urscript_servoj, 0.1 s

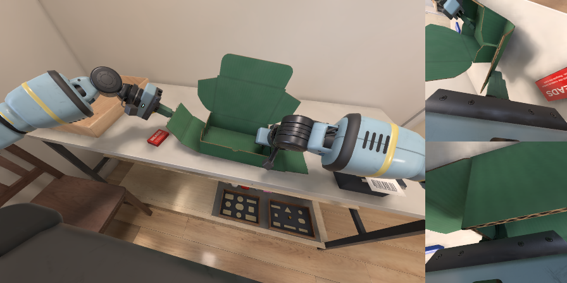R joints 119 31 -97 104 50 -68 83, 612 -94 25, 58 11 -81, -2 99 11, 2. L joints 108 62 -73 95 117 -55 38, 592 243 109, 28 -72 -64, -14 63 -77, 0. Torso joints 311. Base. Camera 220 18 429, 65 15 -74, 22 -98 0
servoj([2.0737, 0.5477, -1.6850, 1.8204, 0.8712, -1.1915, 1.4541]) # right
rq_move(249) # right
servoj([1.8886, 1.0751, -1.2800, 1.6623, 2.0434, -0.9599, 0.6676]) # left
rq_move(255) # left
set_torso([0.311])
set_base([0.000, 0.000, 0.0000])

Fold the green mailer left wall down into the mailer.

servoj([2.0890, 0.5158, -1.7091, 1.8080, 0.8668, -1.2285, 1.4555]) # right
rq_move(255) # right
servoj([1.8617, 1.0391, -1.2783, 1.6783, 2.0462, -0.8987, 0.5994]) # left
set_torso([0.309])
set_base([0.000, 0.000, 0.0001])
